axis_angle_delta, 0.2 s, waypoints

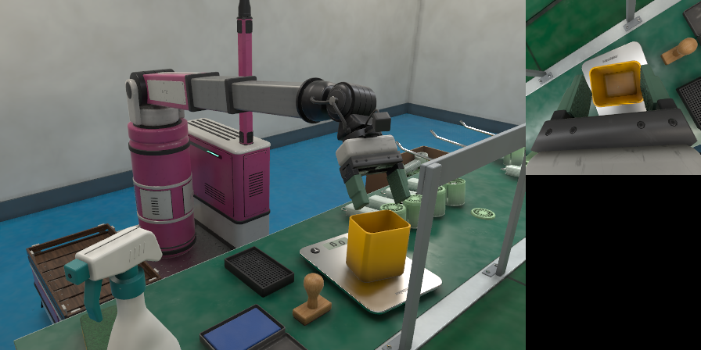R 52 1087 912, 25 64 -72, 93 -36 0, 68. Camera 630 1484 1230, -58 -72 -38, -78 63 0

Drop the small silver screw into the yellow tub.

position: -0.7 -1.8 3.2; rotation: -0.81 -0.59 0.04 0.1; gripper: 9.4
